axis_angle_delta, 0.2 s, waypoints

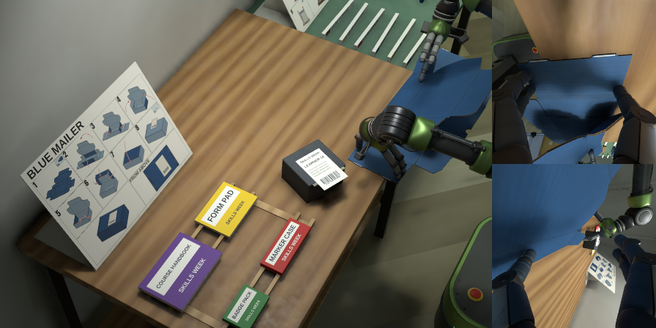R 521 -42 112, -10 89 -44, -12 43 90, 118, tips 0 -68 145, 12 67 147, -12 67 147. L 512 240 18, -10 -25 -96, 97 -25 -4, 121, tips 0 70 145, 12 -70 146, -12 -67 147. Base. Camera 160 1466 1444, 34 -55 -76, -85 -53 0

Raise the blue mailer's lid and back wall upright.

right position: -0.1 -0.6 0.4; rotation: 0.94 0.34 -0.10 4.9; gripper: 12.6; thumb: 0.0 -1.9 -0.8; index: 0.0 0.1 -0.1; middle: 0.0 0.1 -0.1
left position: -0.2 0.0 -1.6; rotation: -0.27 -0.03 0.96 1.0; gripper: 10.6; thumb: 0.0 -0.6 0.2; index: 0.0 2.8 0.5; middle: 0.0 0.0 0.0
